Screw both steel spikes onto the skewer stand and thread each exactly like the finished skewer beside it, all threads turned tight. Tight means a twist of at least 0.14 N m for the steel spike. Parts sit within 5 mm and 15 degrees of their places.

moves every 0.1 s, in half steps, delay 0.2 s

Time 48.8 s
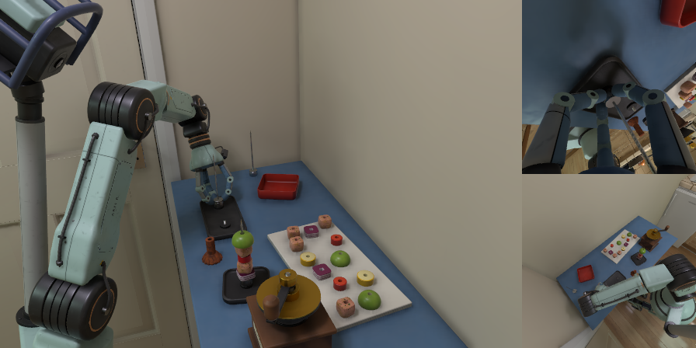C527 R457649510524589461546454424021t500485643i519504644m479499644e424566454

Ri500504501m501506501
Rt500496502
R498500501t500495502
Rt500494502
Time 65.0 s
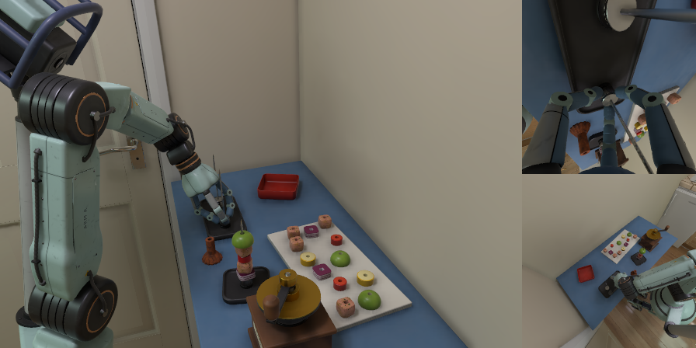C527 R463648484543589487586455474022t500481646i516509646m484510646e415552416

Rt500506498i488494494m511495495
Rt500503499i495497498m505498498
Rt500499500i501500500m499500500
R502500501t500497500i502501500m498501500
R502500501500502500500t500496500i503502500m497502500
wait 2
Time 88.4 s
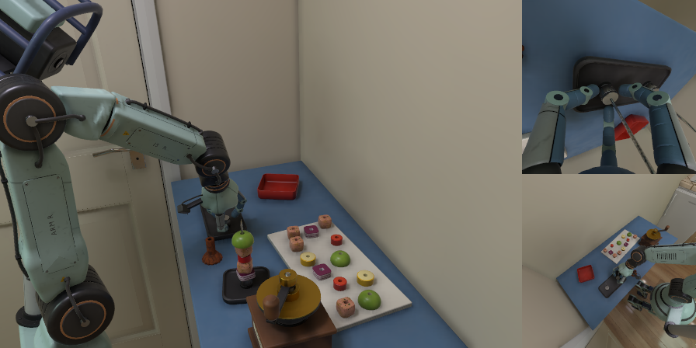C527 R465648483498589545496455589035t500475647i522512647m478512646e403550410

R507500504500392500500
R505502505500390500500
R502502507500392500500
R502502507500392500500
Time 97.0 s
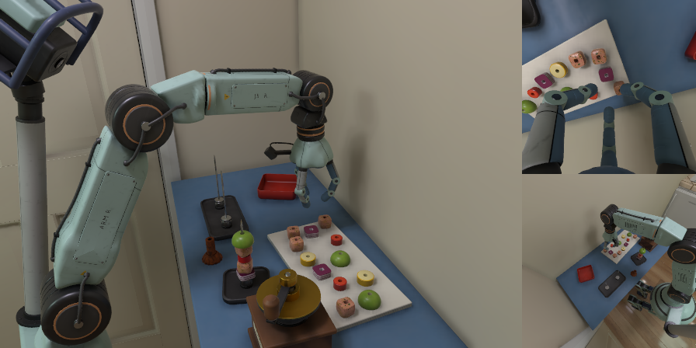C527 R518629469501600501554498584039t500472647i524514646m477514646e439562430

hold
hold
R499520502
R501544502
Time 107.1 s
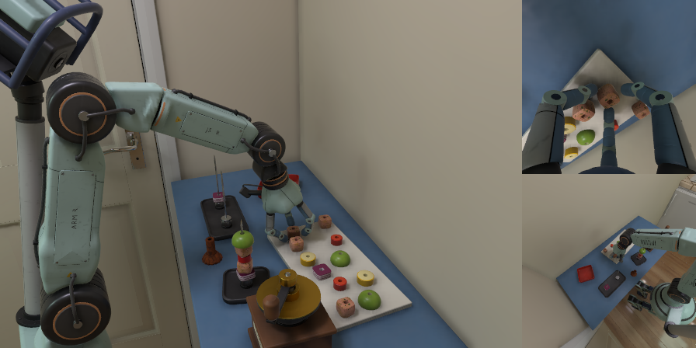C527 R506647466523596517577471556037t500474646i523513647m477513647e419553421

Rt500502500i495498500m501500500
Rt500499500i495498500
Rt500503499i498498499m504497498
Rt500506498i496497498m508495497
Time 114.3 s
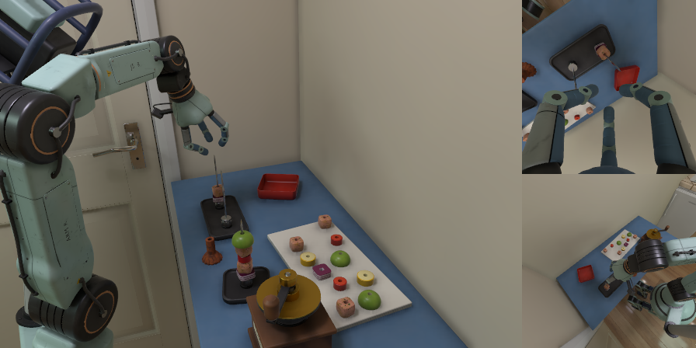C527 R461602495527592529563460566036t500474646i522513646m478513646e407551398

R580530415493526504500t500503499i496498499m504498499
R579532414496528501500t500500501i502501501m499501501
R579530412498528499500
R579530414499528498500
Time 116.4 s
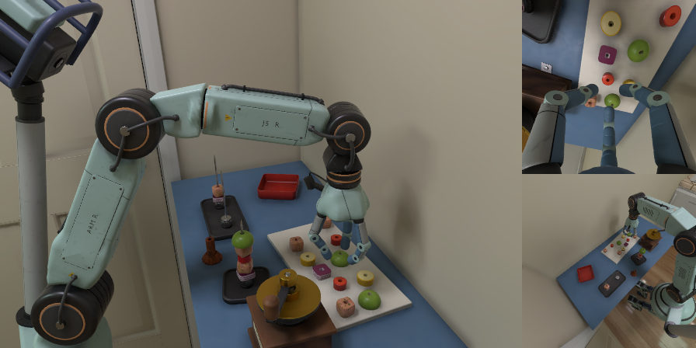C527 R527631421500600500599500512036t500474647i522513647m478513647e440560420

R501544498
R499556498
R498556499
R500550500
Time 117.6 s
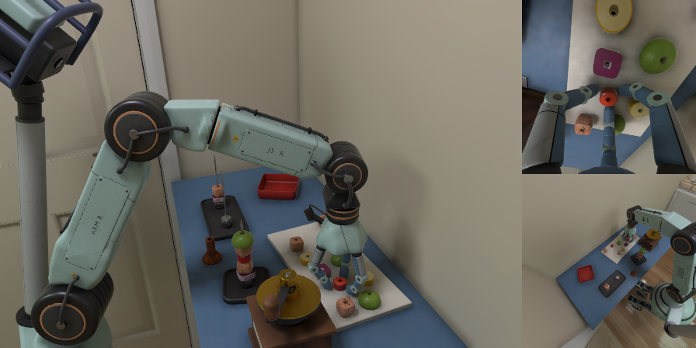C527 R527649421500600500599500511036t500474647i522513647m478513647e443562420

Rt500506500i495497500m505497500
Rt500506500i495497500m505498500
Rt500502499i497498499m502499499
Rt500505497i493496496m506496496
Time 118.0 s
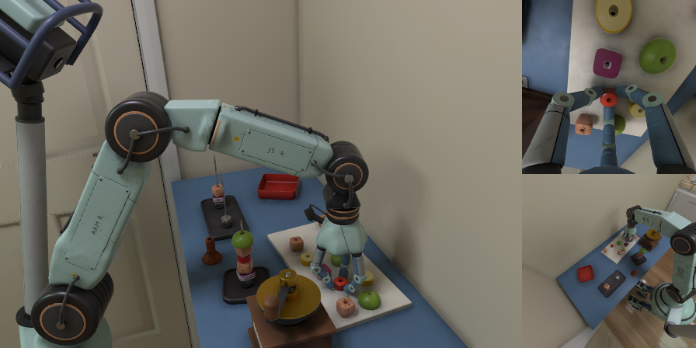C527 R527649421500600500599500511024t500481647i517510648m482510647e443562420

Ri492495495m507495496
Ri493496496m506496497
hold
hold
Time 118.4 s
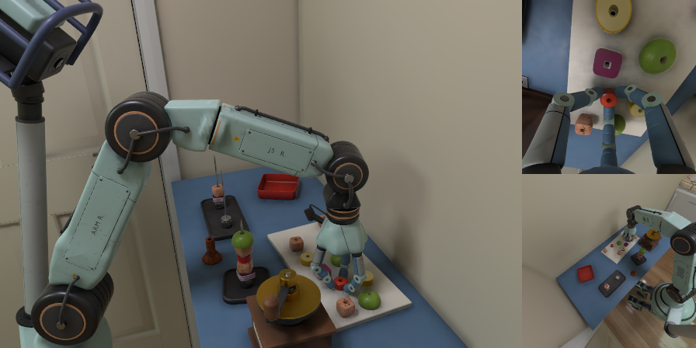C527 R527649421500600500599500511022t500481647i516509647m483510646e443562420

R500480500
R496460505501498498500
R478446527502494492500
R454442553506488485500
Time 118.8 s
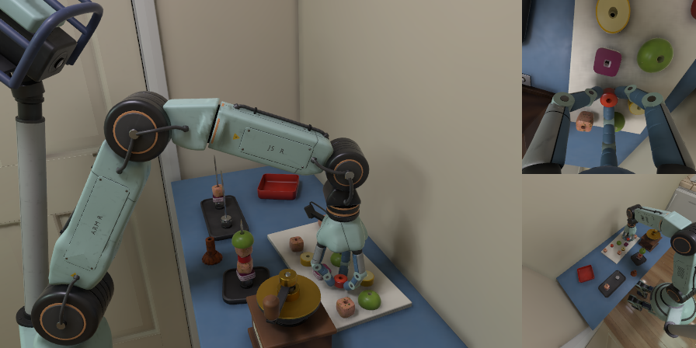C527 R527646421500600500599500511022t500481647i516509647m483510646e443562420

R437448574508484471500
R431454582509480463500
R428458585507476467500
R429460588505474474500
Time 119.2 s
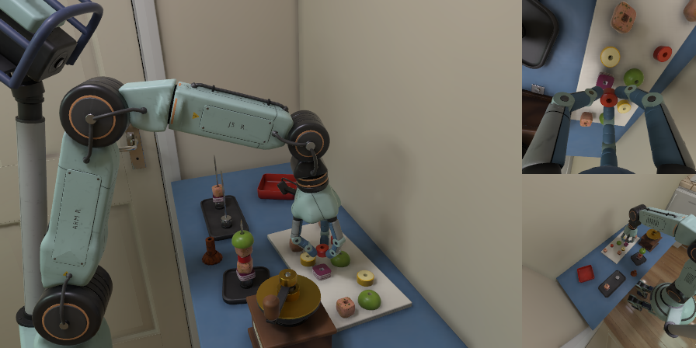C527 R517635434516599505596483520022t500481647i516509647m483510646e426555421

R431462588501472488500
R431462588501470498500
R432462587499468502500
R432462587499468502500
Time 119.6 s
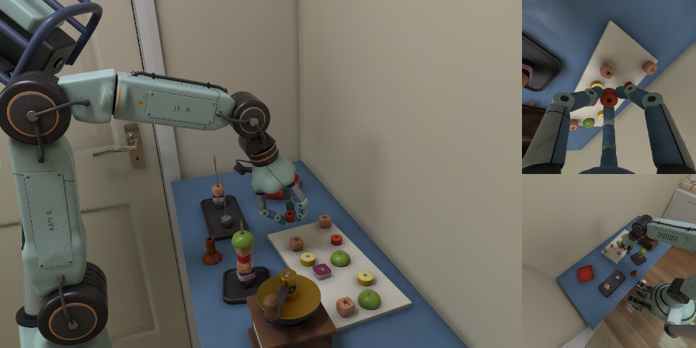C527 R502626453530595512587468538022t500481647i516509647m483510646e404550416

R432462587499468502500
R434462587499468502500
R433462589499470504500
R433462589496472507500
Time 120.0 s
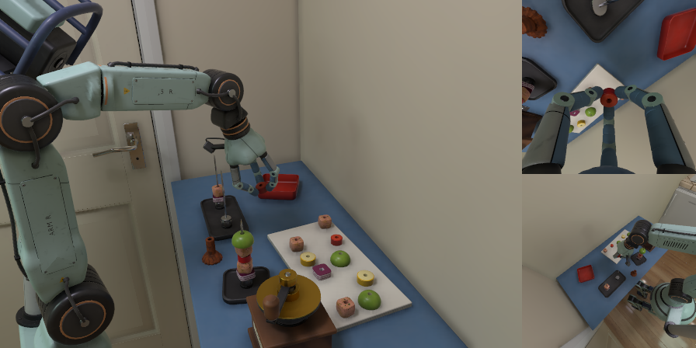C527 R487618472527595517575468558022t500481647i516509647m483510646e401550409

R434464592485472515500
R434466593475474522500
R437472590472478525500
R440476585474482526500
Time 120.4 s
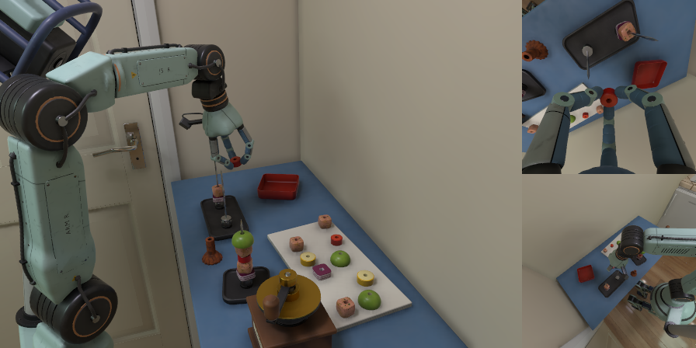C527 R472609491517598515563478575022t500481647i516509647m483510646e409551410

R454488566482488518500
R469502543493492510500
R484506518
hold
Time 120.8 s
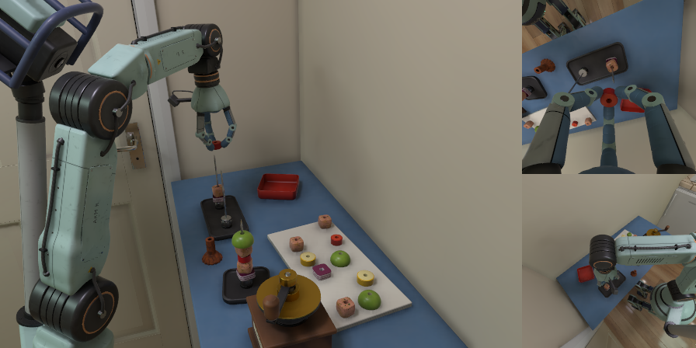C527 R460606507502600500555499583022t500481647i516509647m483510646e421555428

R501502502
hold
R500502500
R500514500i494498497
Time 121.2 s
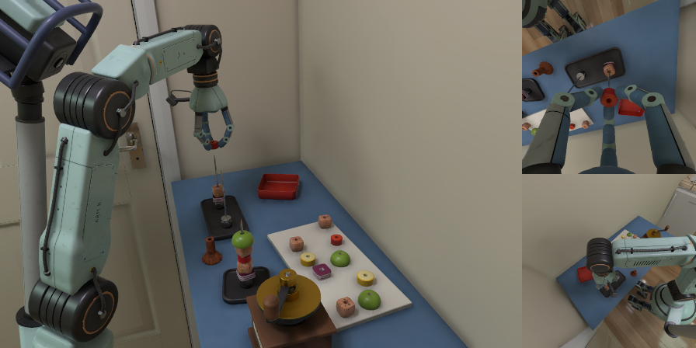C527 R459606508500600500554500584022t500481647i516509647m483510646e421555431

R499528502
R499538502
R500544500
R500556500
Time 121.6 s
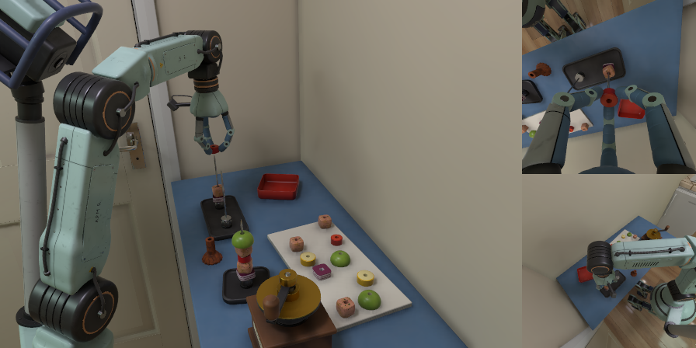C527 R459610508500600500554500584022t500482647i516510646m483510646e421555430

R500568500
R502576501
R502572501
R499554502
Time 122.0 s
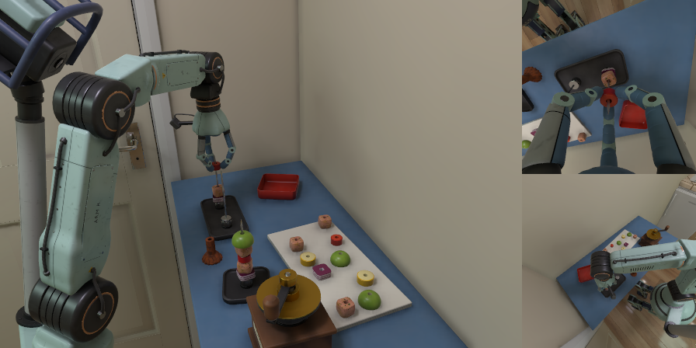C527 R459623508500600500554500584022t500482647i516510646m483509646e421555430

R499536502
R500518500
Ri495497498
hold
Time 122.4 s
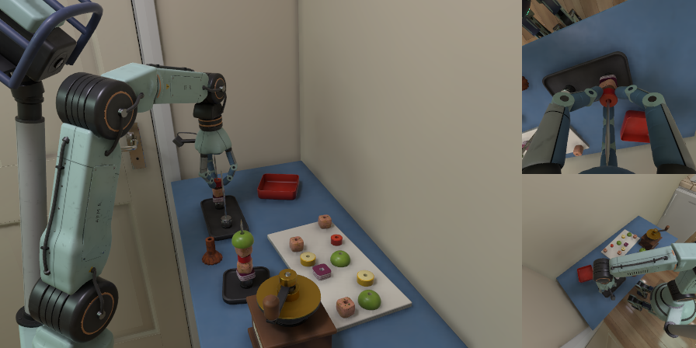C527 R459634508500600500554500584022t500481647i516510646m483509646e422556431

hold
Rt500503499i497498499m503498499
Rt500501500i499500500m500499500
Rt500498500i502501500m498501500
Rt500496500i503502500m496502500
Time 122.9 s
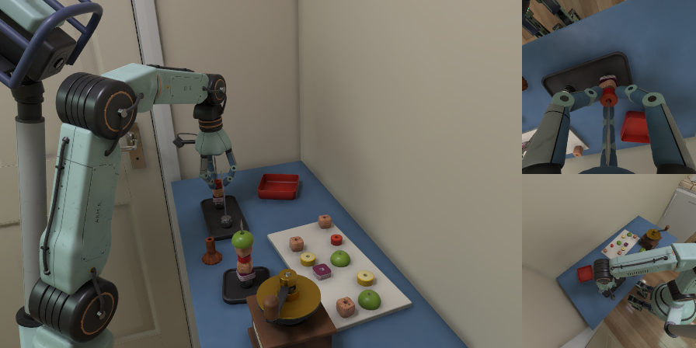C527 R459634508500600500554500584023t500481647i517510647m483509646e422556431

Rt500493500i506503500m495504500
Rt500494500i504503500m496503500
Rt500497500i503502500m498502500
hold
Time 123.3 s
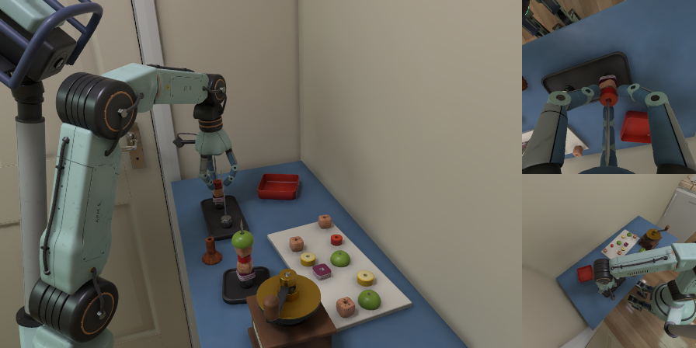C527 R459634508500600500554500584033t500475647i521512647m478512647e422556431

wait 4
R500478500
R500452500
R500420500
R504398499502500499500
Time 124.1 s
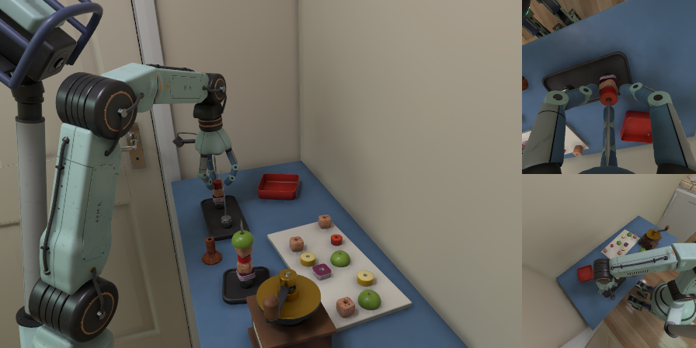C527 R459632508500600500554500584037t500474647i522513647m477513647e422556431

R527404487510502493500
R554426472520506483500t500498500i502501500m498501500
R582466455530510473500
R598504447536514469500i502501500
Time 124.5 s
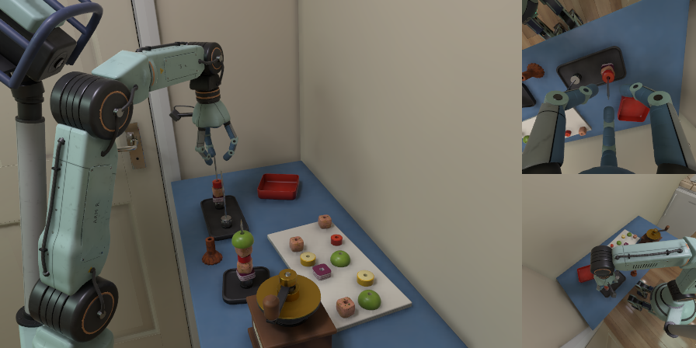C527 R461613508503600504555496584037t500474647i523513647m477513647e421554428

R607524447524516476500
R609532448508518488500
R612538451502518494500
R610538450501518496500
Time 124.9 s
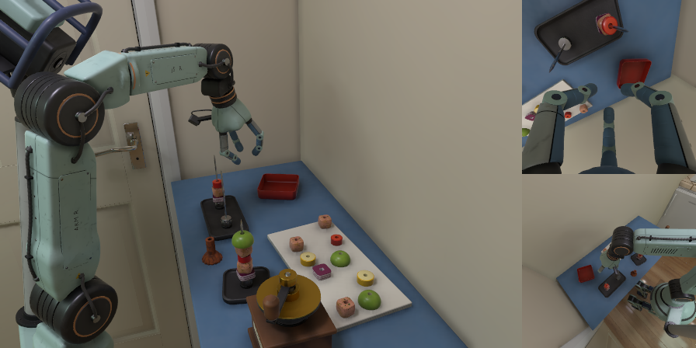C527 R481611497522595523559468574041t500472647i524514647m475514647e413551415

R610540448499518498500
R610542450498516501500
R605546453500514506500
R596548457499512510500
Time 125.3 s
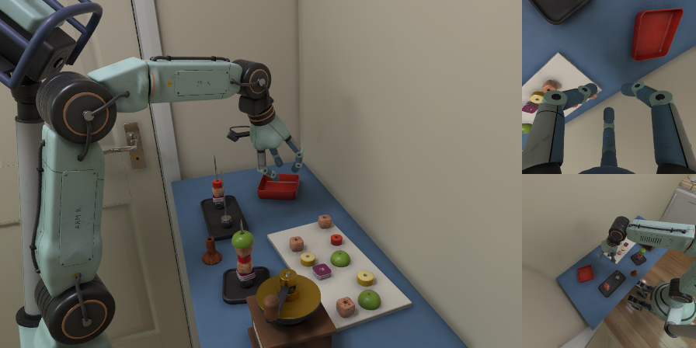C527 R505619486527594521567466566041t500472647i525514647m475514647e419553422

R567546469
R536542483499504502500
R512524493
hold
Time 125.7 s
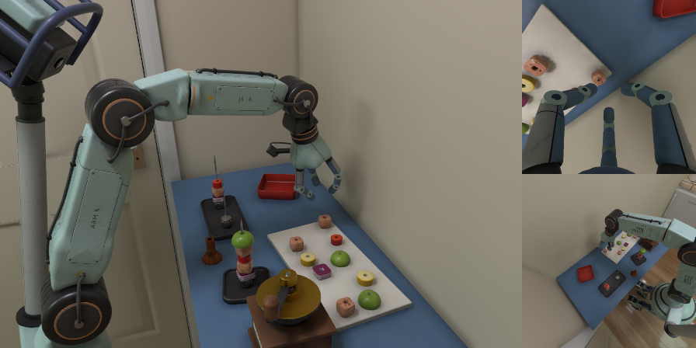C527 R525628478523596518574471560041t500472647i525514647m475514647e433558428

hold
hold
R498518499
R499540498500498500500
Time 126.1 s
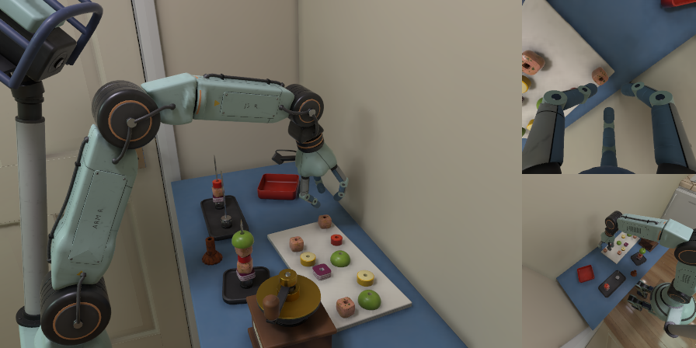C527 R526631477523596518575471559041t500472647i525514647m475514647e434559428

R501556498
R501564498
R501554498
R500536500
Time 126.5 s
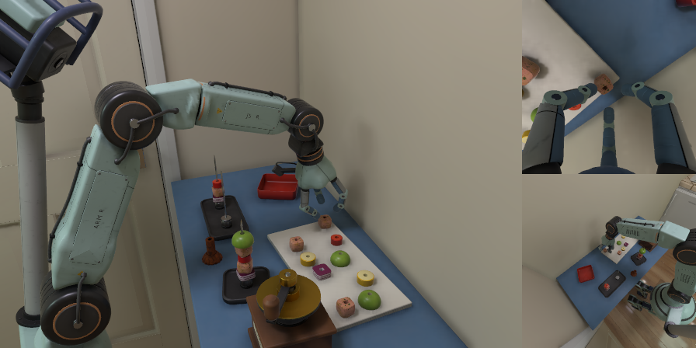C527 R526641476523596518574471560041t500472647i525514647m475514647e435560429

R500518500
hold
hold
Rt500506500i495497500m505498500
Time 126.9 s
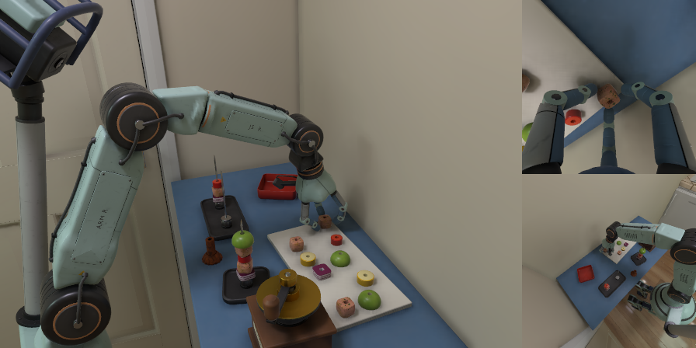C527 R526647476523596518574471560041t500472647i525514647m475514647e437561429

hold
Rt500506500m505497500
Rt500506500i495497500m505497500
Rt500501500i495497500m500499500
Rt500503499i498499499m502498499
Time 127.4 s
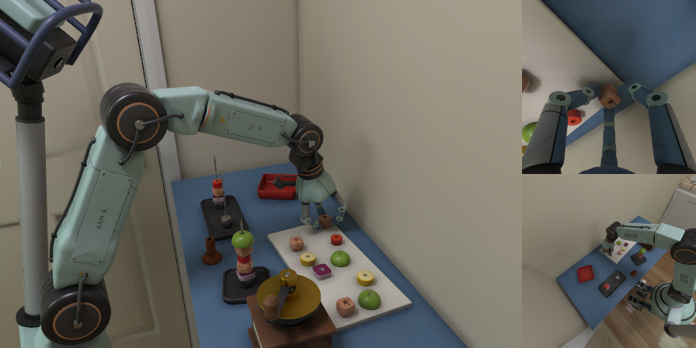C527 R526648476523596518574471560031t500477647i520512647m479513647e437561429

Rt500506497i495497497m507495497
Ri496498497m507496497
Rt500505498
hold
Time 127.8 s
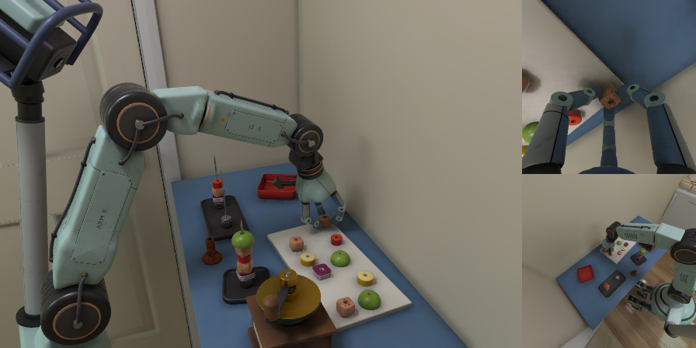C527 R526647476523596518574471560029t500479647i519511647m480512647e437561429

Ri496497499
hold
hold
R500478500i495497498
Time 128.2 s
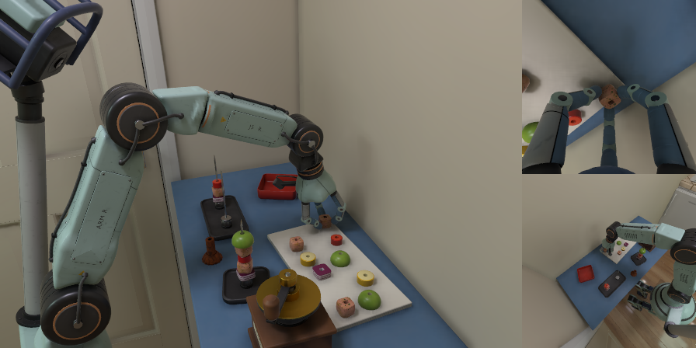C527 R526648476523596518574471560028t500479647i519511646m480512647e437561429

R495454503
R465440515501498496500t500505498
R433432531500496494500
R411432541500496492500
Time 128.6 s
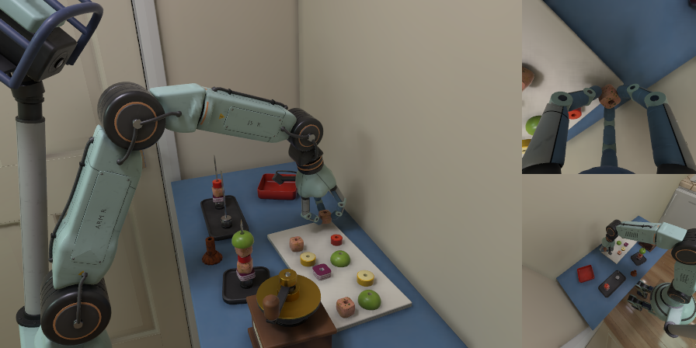C527 R526643476523596518574471560028t500479647i519511647m480512647e436560429

R402436545502496492500m506495498
R399440546502494499500t500506498i494497497m507495497
R399442546501492502500
R401446547503492505500
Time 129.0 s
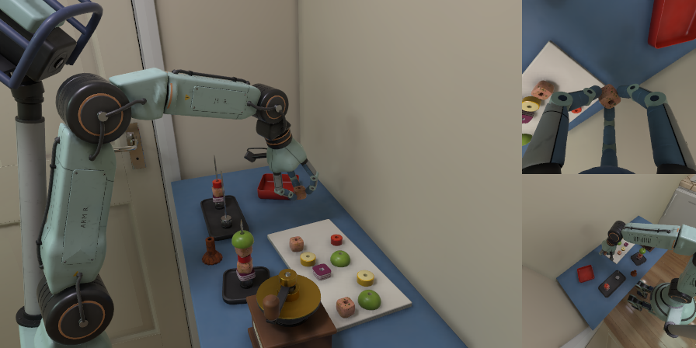C527 R509629485528594520571466562028t500479647i519511647m480512647e421554423

R399446546502492507500
R399444548502492509500
R399446548500492506500
R401450547496494505500
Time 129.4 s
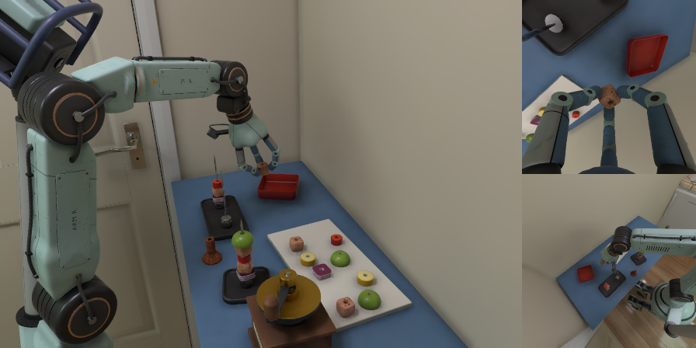C527 R487616494526594522568466565028t500479647i518511646m480512647e413551416

R404456545495494505500
R427476535
R451492526499498504500
R475498514
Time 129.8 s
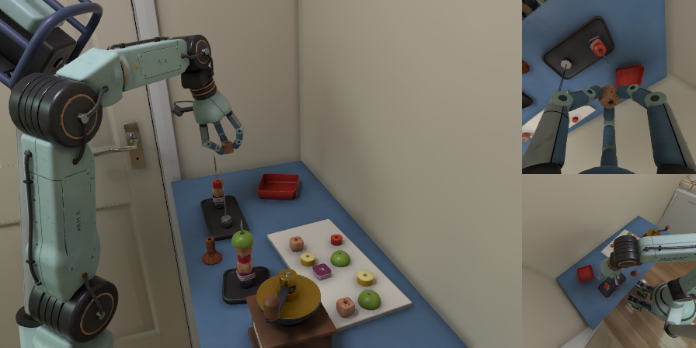C527 R465605504522595521566469569028t500479647i518511646m480512647e414551413

hold
hold
R500502500
R498504499
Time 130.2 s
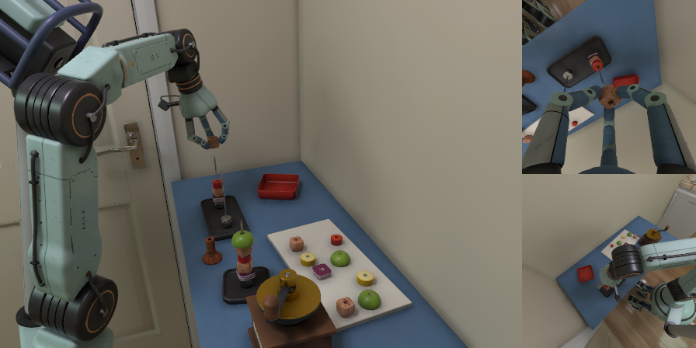C527 R459604508520596521565471570028t500479647i518511646m480512647e415552414

R498514499
R500524500500502500500
R500532500
R500538500500502500500
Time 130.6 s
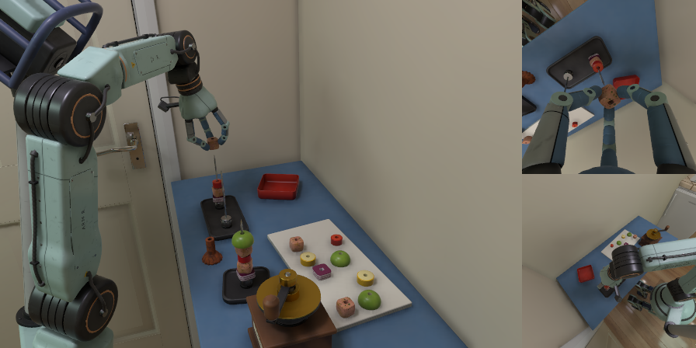C527 R458605508520596521565471570028t500479647i518511646m480512647e415552414

R500548500
R500560500
R500564500
R500562500
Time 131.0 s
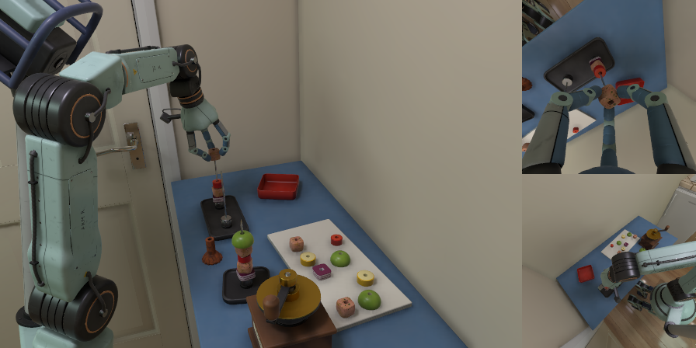C527 R458614508520596521566471569028t500479647i518511646m480512647e415552414

R500546500
R500532500
R500516500
hold
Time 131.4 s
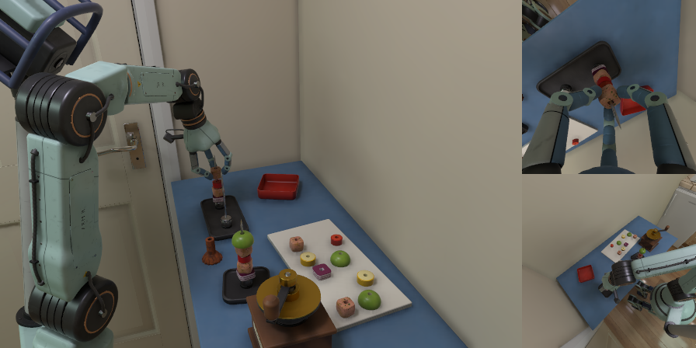C527 R458626508520596521567471569028t500479647i518511646m480512647e415552415

Ri495498499
hold
Rt500505498i496498499m505496498
Rt500502499i499499499m502499499
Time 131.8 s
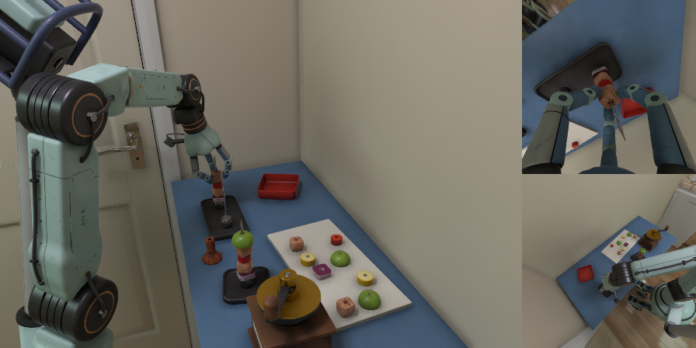C527 R458628508520596521566471569028t500479647i519511646m480512647e415552415

Rt500499500i501500499m499501500
Rt500497500i503501499m497502500
Rt500495500i504503500m496502500
Rt500492500i506504501m495502500
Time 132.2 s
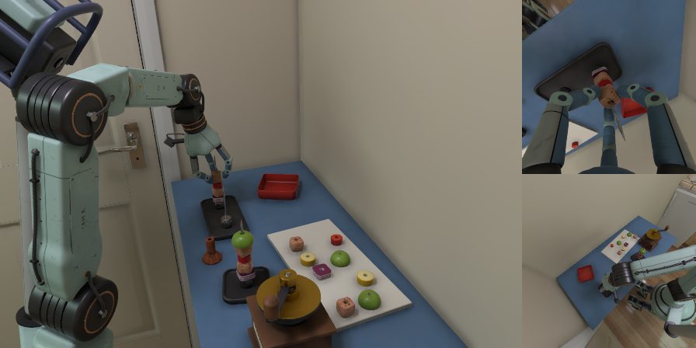C527 R458628508520596521566471569030t500478647i519511646m480512647e415552415

Rt500495500i503502501m497501500
hold
hold
hold
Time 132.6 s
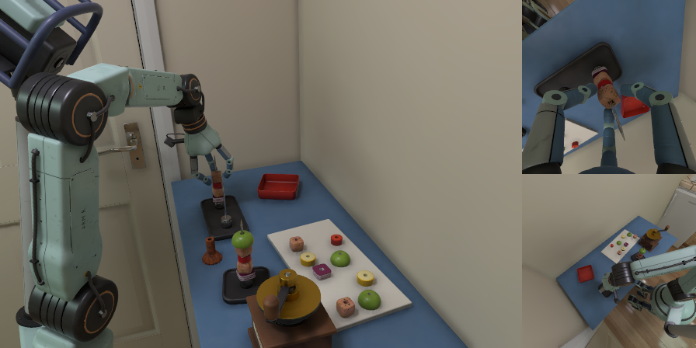C527 R458628508520596521566471569042t500471647i524514647m475515647e415552415

R500498500
hold
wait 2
R500480500
R500454500
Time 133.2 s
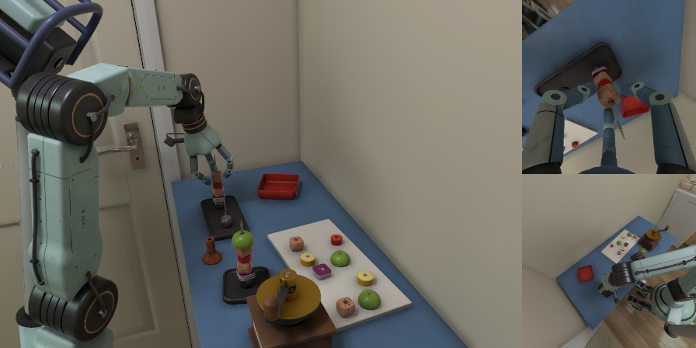C527 R458628508520596521566471569042t500471647i524514647m475515647e415552415

R500424500
R504404495500502500500
R523406471501510502500
R543422444503516503500t500495500i505503500m496502500
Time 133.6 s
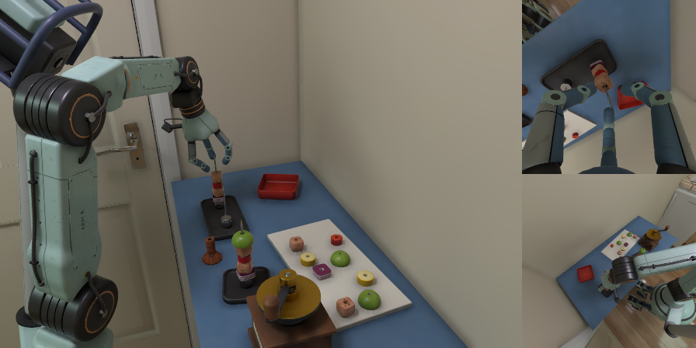C527 R458616508520596521567471569042t500471647i524514647m475515647e415552414

R562458422506520502500
R573488411506524502500
R576510407504528501500
R576522407502530501500
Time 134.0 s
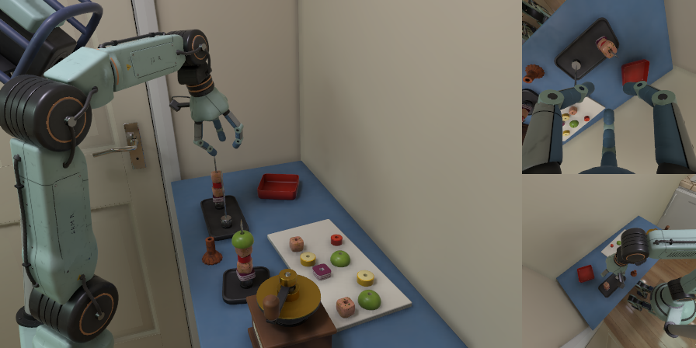C527 R469603495521595522575470559050t500467647i528517647m472516647e411551408

R574526409502532501500
R574528407500534500500
R576528407500536500500
R576530407501538498500
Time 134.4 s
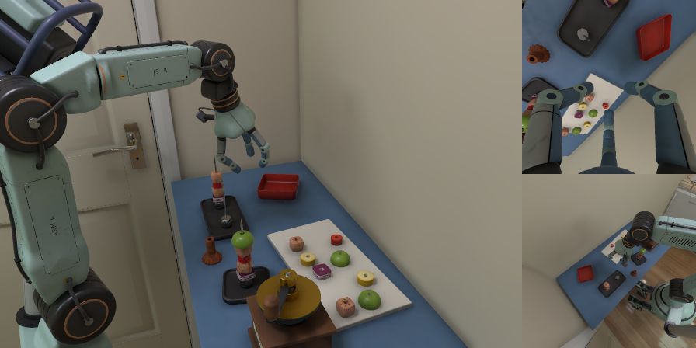C527 R485607474524595519587470540052t500466647i529517647m471517647e403550407

R576530409501536498500
R576530407501536498500
R577530405501536498500
R576530407502536501500
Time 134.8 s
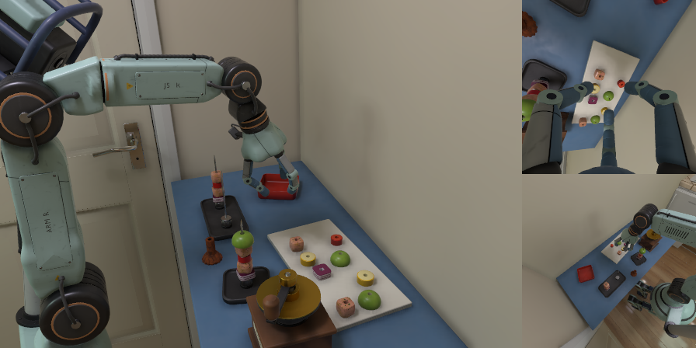C527 R501612454529595514594469515052t500466647i529517647m471517647e402550414

R578528410501534511500
R581530407498532520500
R581532407496528530500
R578532410495526534500
